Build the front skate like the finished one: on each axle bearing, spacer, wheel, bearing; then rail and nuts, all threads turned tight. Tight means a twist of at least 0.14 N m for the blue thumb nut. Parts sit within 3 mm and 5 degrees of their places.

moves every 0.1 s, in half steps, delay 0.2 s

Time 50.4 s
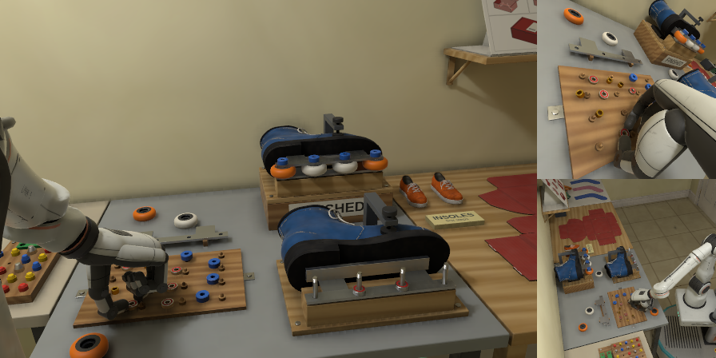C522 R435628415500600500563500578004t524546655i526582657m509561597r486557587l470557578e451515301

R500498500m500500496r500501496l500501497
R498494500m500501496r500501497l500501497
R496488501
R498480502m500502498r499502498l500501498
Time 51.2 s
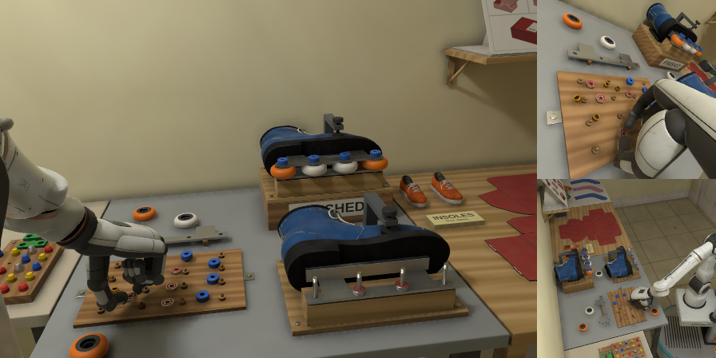C522 R436623415500600500563500578005t524546655i526582657m509563589r486560580l469559572e452515299

R592454491500506500500t501507497i500495498
R598454490500506500500t501508496i501493497
R598454490500506498500t501509496
R598454490500506498500t502510496i502491496
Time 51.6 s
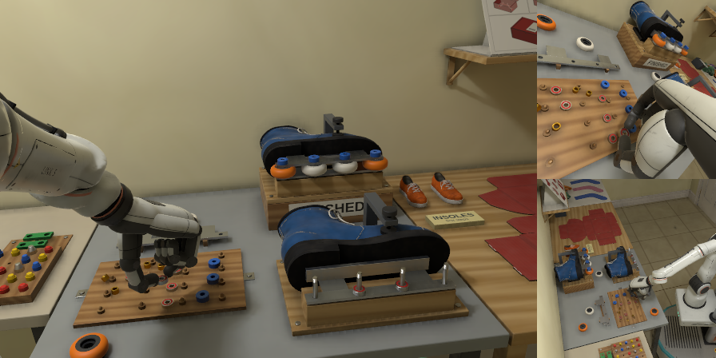C522 R453614413499600500566501575005t524547655i525582657m509564589r486561579l469559572e453516290

R600454490502508498500t502511495i502490495
R600456490501508496500
R598454492499506496500
R600454492500506498500
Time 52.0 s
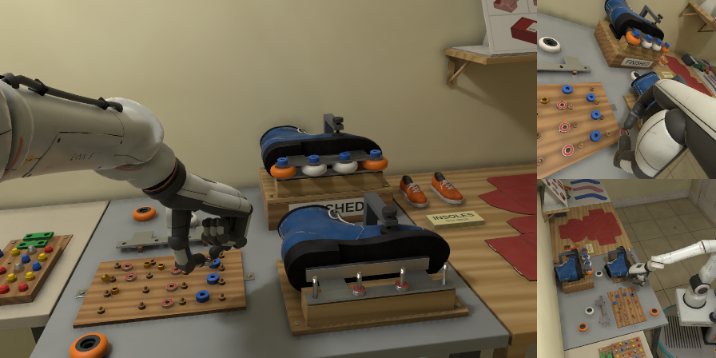C522 R474604411499600500569501572005t524547655i526582657m509564589r486561579l469559572e450517284

R600456492500506498500
R600458490499508496500
R602464490499508496500
R604472489502506498500
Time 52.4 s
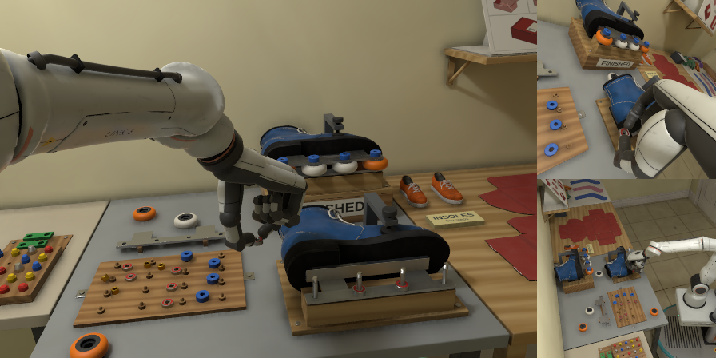C522 R498593409499600499572501569005t525547655i526582657m509564589r486561579l469559572e445517286

R608486491500506498500
R610494490499508496500
R608500491499508496500
R608500491502506498500
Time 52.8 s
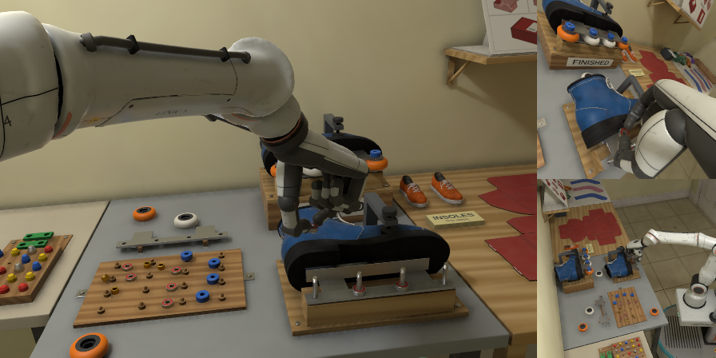C522 R518589408499600499575501566005t525547655i526582657m509564589r486561579l469559572e445516292

R608502491502506498500
R606506489499506496500
R602516490499508496500
R594528491502508498500
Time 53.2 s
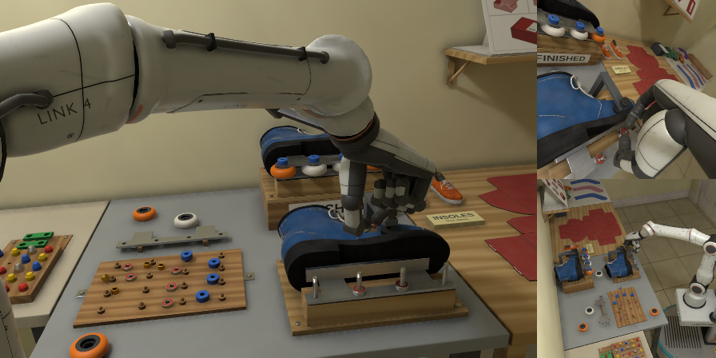C522 R541589406499600500578501563005t525547655i526582657m509564589r486561579l469559572e451515303

R580540494502506498500
R564546495
R544540498
R530530499500502498500
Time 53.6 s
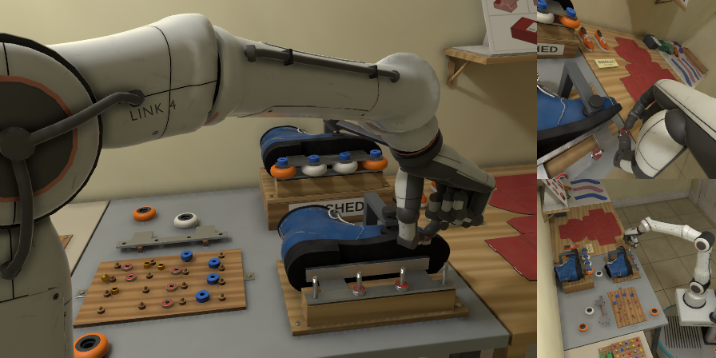C522 R561596404499600500580501560005t525547655i526582657m509564589r486561579l469559572e460516312

R514516499
R504506499t501509496i501491495
Rt501506498i501494497
R498498500502500498500t501505498i501495498
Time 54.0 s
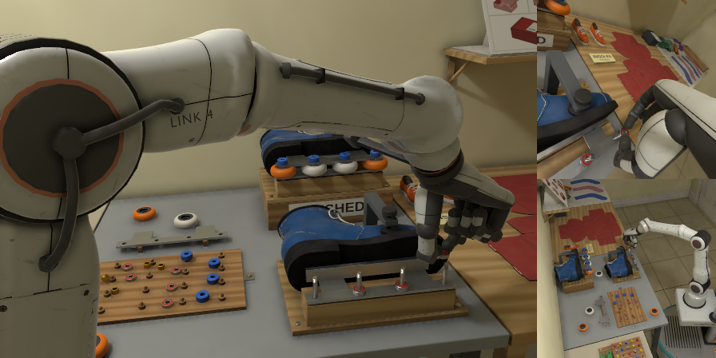C522 R566601404499600499581501559005t525547655i526582657m509564589r486561579l469559572e466517315

R498498500
hold
hold
hold
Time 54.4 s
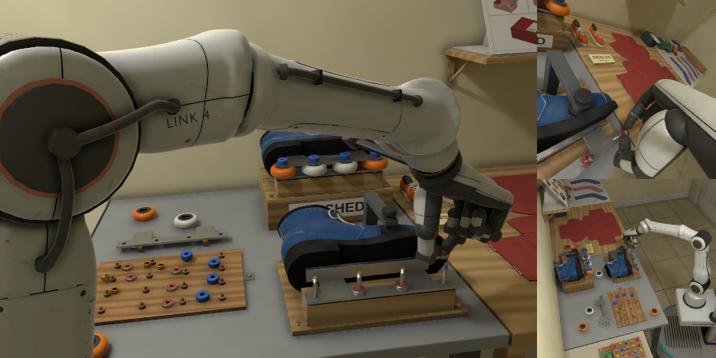C522 R566601404500600500581500559005t525547655i526582657m509564589r486561579l469559572e465517315

R498498498
R496498499
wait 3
R506506499
R512512498
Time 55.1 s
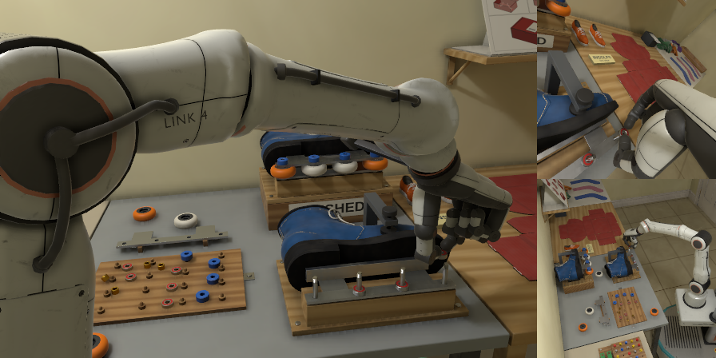C522 R566601404500600500581500559005t525547655i526582657m509564589r486561579l469559572e465517315

R512514498
R508510499
R504506499
R504506499
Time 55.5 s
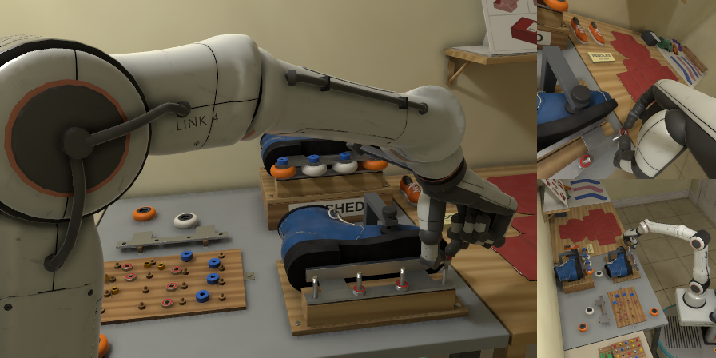C522 R568604404500600500581500559005t525547655i526582657m509564589r486561579l469559572e466517316

hold
hold
R498498498
hold
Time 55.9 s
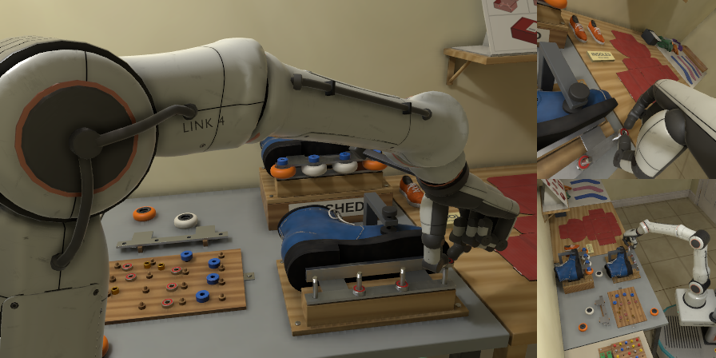C522 R569605404500600500581500559005t525547655i526582657m509564589r486561579l469559572e467518316

hold
R498500498
R498502498
hold
R500500500
hold
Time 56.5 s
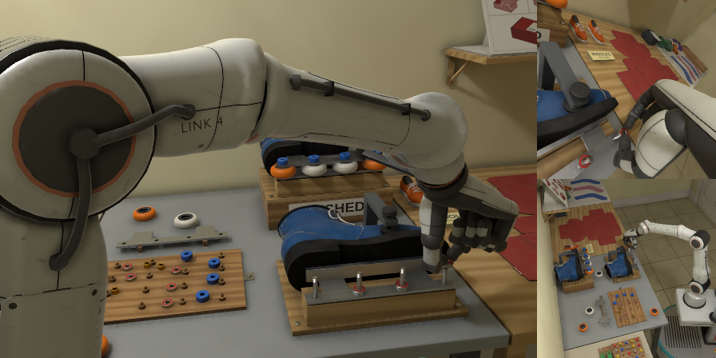C522 R569606403500600500581500559005t525547655i526582657m509564589r486561579l469559572e467518316

hold
R498504498t501506498i501494497m500500501
R498508498t502510496i502490495m500500502r500500501l501500501
R498510500t502513494i502488493
R500508500i502487493m499500500r499500500
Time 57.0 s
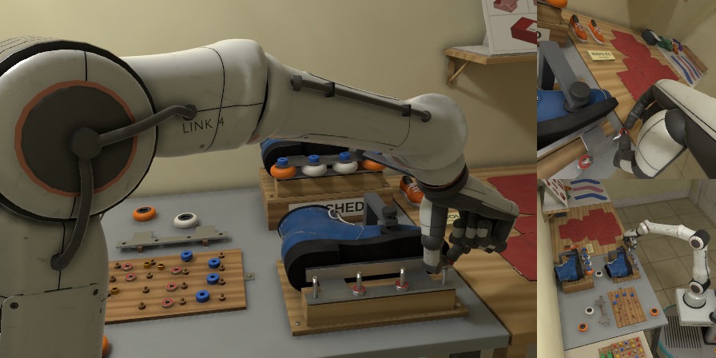C522 R569606404500600500581500559005t525547655i526582657m509564589r486561579l469559572e467518316

R500510498t502514494i503486493m500500499
R500516498t502517493i503484492l500500499
R498526498t503520491i504481489
R498534498t503523490i504479488
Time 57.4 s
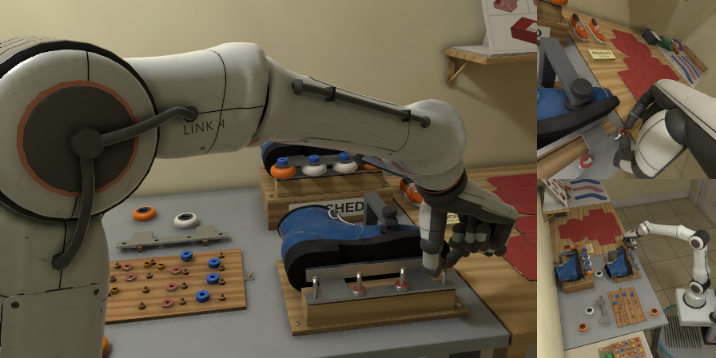C522 R569608404500600500581499559005t525547655i526582657m509564590r485561580l469559573e468518317

R498544498t503525488i505476486
R498550498t503528486i504474484
R498552498t504529485i506473484
R498550498
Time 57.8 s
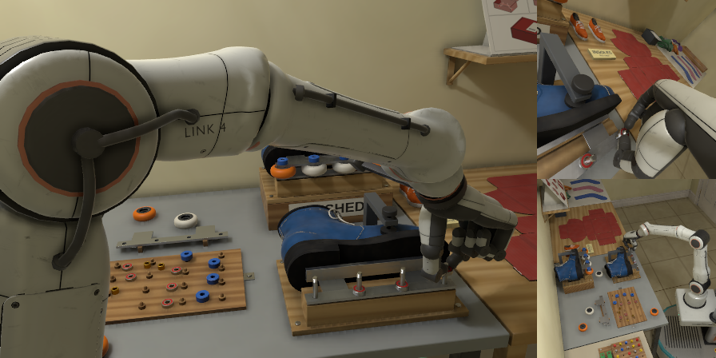C522 R569610404501600501581499559005t525546655i526582656m509564589r485561580l469559572e468518317

R496540499t504529485
hold
hold
R498512498
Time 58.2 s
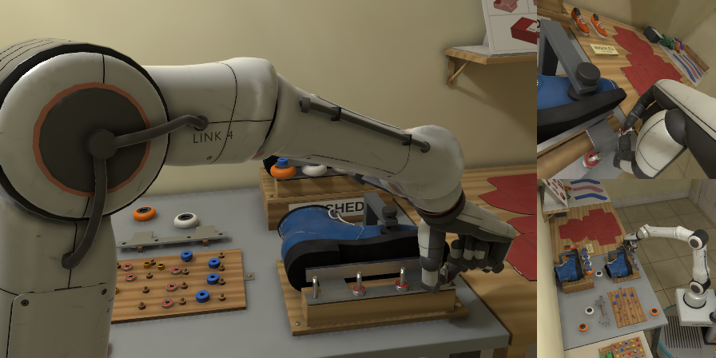C522 R569615404501600501581499559005t525546654i526582656m509564589r485561580l469559572e469518318

R498498498t502523490i504479489
R498496498t501508497i502492497
Rt500499499i500500499
Rt500498499i499501499
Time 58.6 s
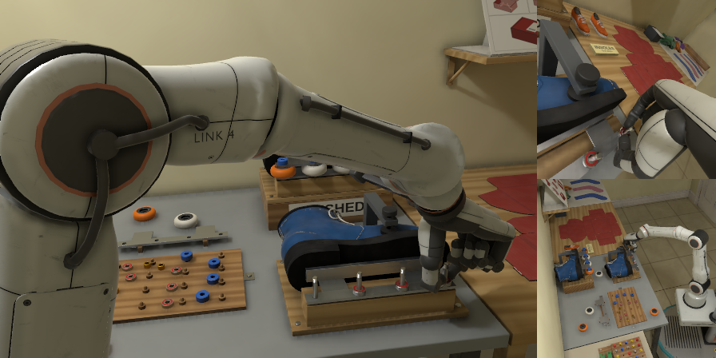C522 R569614404500600500581500559005t525547655i526582657m509564589r485561580l469559572e469518318

Rt500497499i499502499
R498496498t500497500i499503500
Rt500499500i499504500m500499503r500499502l500499502
Rt500501500m500499508l501498505
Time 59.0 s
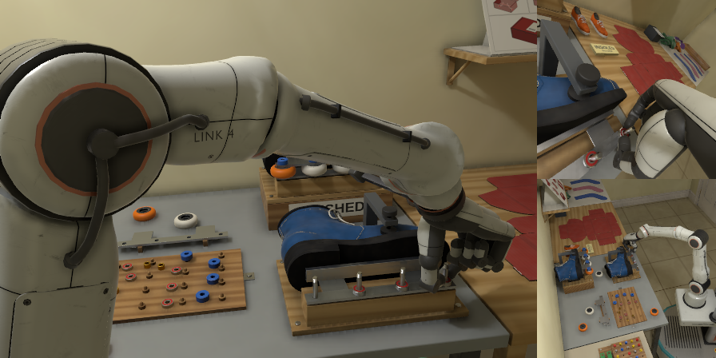C522 R569614404500600500581500559008t524545654i526583656m509564589r485561580l469559572e469518318

Rt500502500i500502500m500499508r500497509l501498504
R498492498i500501500m499500509r500498506l501498507
R495486497t500504500i500497500m499499509r500498510l501498509
R497488496t500505500i501495500l501499507
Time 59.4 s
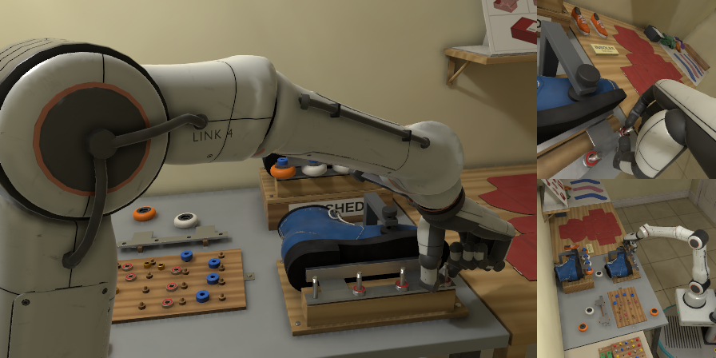C522 R569614404500600500581500559008t524545654i525587657m509563597r485558586l469557577e469518318

hold
Rt500499500i500499500
Rt500503498i500495497m500500499r500500499l501500499
Rt500500501i500499500m500500501r500500501l501500500
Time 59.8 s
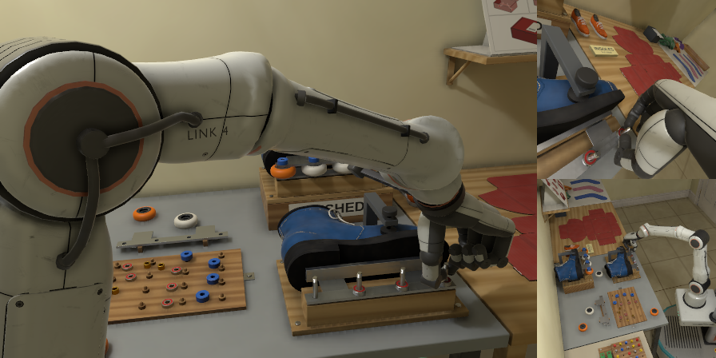C522 R568612403500600500581500559001t525550654i526583657m509561605r486557593l469555584e468518317

Rt500502499i500497499m500501500r501500500
Rt501507497i501493497m500501497r500501497l500501498
R498500498t500502500i500499500m500501501r500500501l501500500
R498504498t501505499i501496498m500500498r500500498l500500498
R498506498t499498503i499503502m500500503r500500502l500499502
R498512498t499497502i500502502r500500501l500500501
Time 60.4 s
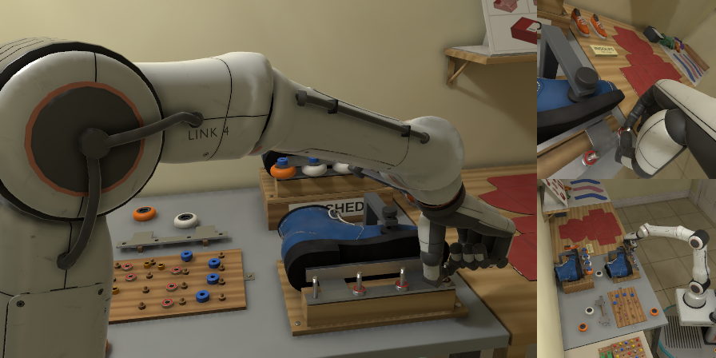C522 R568613403500600500581500559000t525554653i526580655m509562603r486558592l470556583e468518317

R498514498i499503502
R498516498i500502501m499500501
R498524498i499502501m500500501
R498530498
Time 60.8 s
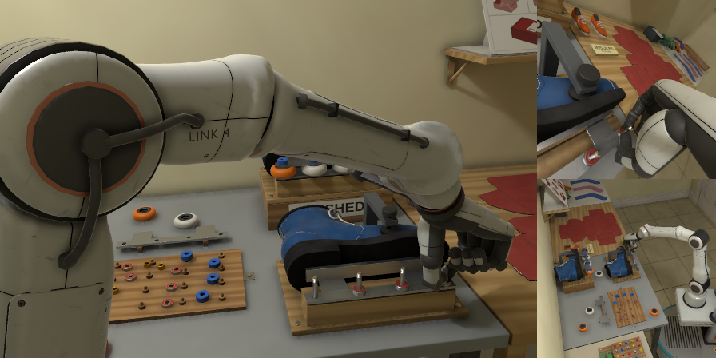C522 R568614403500600500581499559000t524552655i526581656m509562605r486557593l470555584e468518317

R498536498t500499501
R498542498t501503500i500499501m500500498r500500499l500500499
R498548498t501507499i500495500m500500495r500500496l501500496
Rt502511497i501491498
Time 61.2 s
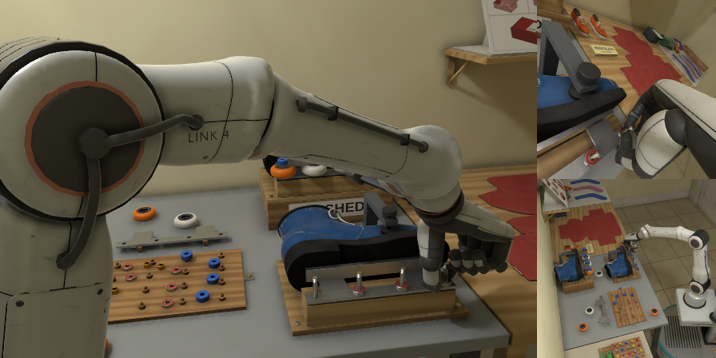C522 R569615403501600501581498559000t524552652i526580654m509561606r486557593l470555585e469518317

R496546499t502516495i502488496m500500495r500500496l501501496
Ri502488496m500500495r500500496l501501496
Rr500500496
R496542499t503514497i502490497m500500496r500501496l500501497
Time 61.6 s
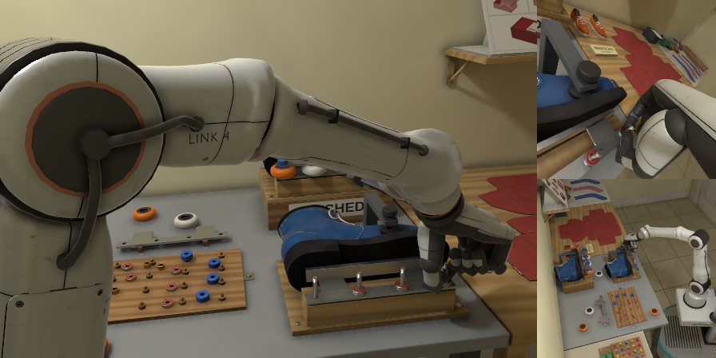C522 R569615403501600502581498559000t524553650i527578652m509562600r486557589l470556581e469518318

R496524499m500500496r500501496l500501497
R496506499t502510498i501492498m500500497l500500498
R496504499t500503499i500497499m500500501r500499501l501499501
Rt500498499i500500499m500500503
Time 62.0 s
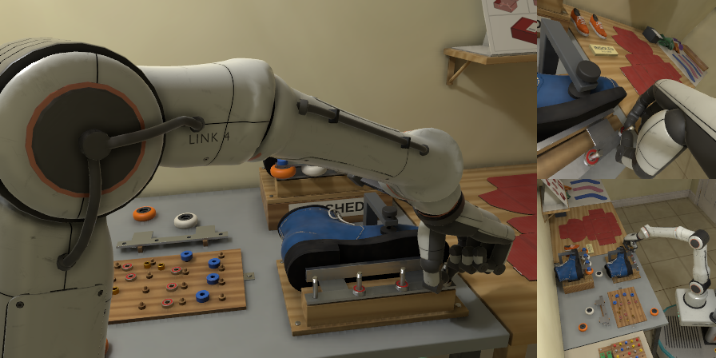C522 R569615403501600502581498559000t524554651i527578652m509562595r486558584l470557576e469518317

R498504498498500500500t500497499i500501499r500500503
Rt500497499i500501499r500500501l500500501
Rt500497500i499502500
Rt500497500
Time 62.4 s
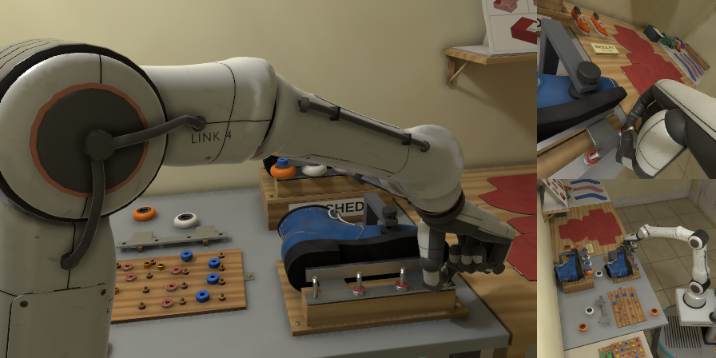C522 R568615403500600500581500559000t524553651i527579652m509562596r487557585l470556577e469518317

Ri499502500
hold
Rt500499500
R500498500i499501501
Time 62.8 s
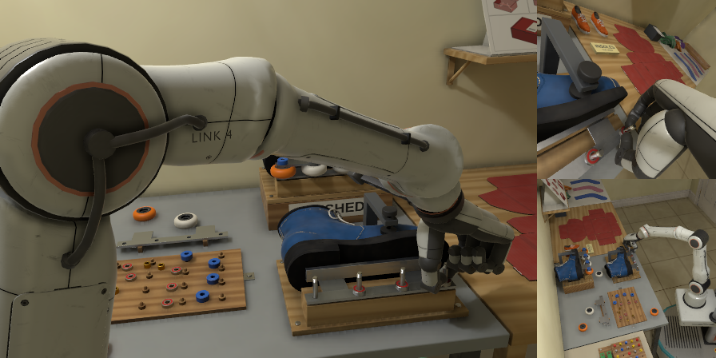C522 R568615403500600500581500559000t524550650i526581651m509562597r487557586l470556578e469518318

R500484500
R500466500
R498446498t500499502i499503502m500500503r500500503l501500502
R496436499t501496503i499505503l500500502
R486432501t500492503i498509503m500500503l500500502
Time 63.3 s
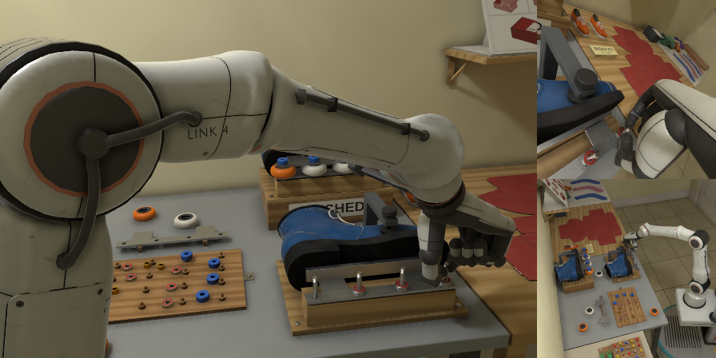C522 R568611403500600500581500559002t524549650i526582652m509562597r487557586l470556578e468518317

R470432503500498500500i499508502m500500503r499500503l500500502
R448430503500496500500t500495501m500500503r499500503l500500502
R430430505500494500500m500500503r499500503l500500502
R414448507498494500500m499500504r500500503l500500502
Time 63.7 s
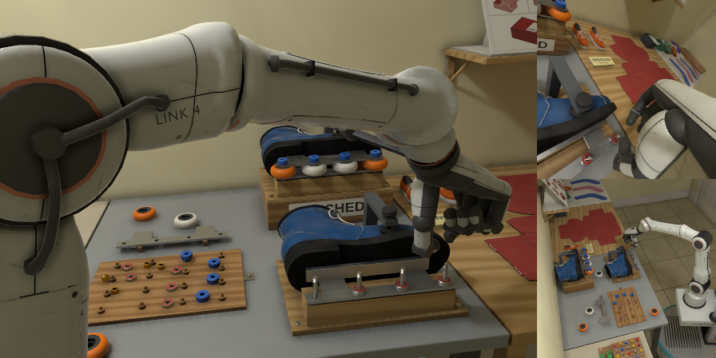C522 R564596404500600500580500560014t524542654i525592656m509562601r486557590l470556581e464517314

R402470510498494502500t500499501l501500502
R396488511498494502500l501500502
R394496511500492502500l501499502
R392502511500492502500
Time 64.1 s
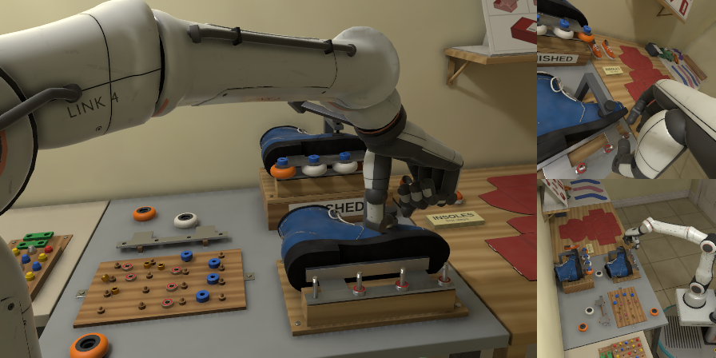C522 R545586405501600500578499563016t524540654i525593656m508561605r486557593l470556583e453515306

R394504509498494502500
R396510509499494504500
R396520511499492504500
R398532510501492504500
